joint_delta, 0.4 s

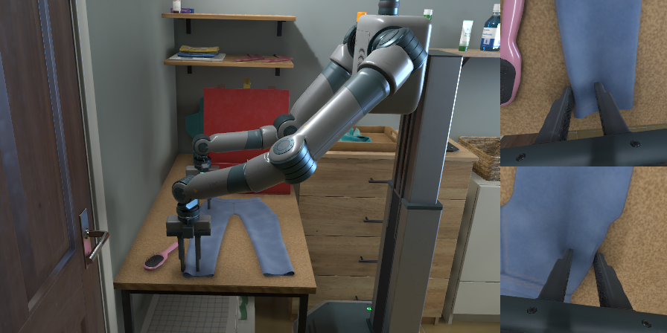R joints 34 -5 -11 52 2 -87 -83, 664 -129 795, 0 -1 -100, 100 8 -1, 34. L joints 48 30 -71 57 61 -69 -59, 653 313 794, -1 0 -100, -100 -8 1, 34. Torso joints 928. Base. Camera 469 1475 1548, 1 -94 -34, -100 -1 2

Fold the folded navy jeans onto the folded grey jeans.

R481503498531499490501489 L490514499532492504519489 B500500500
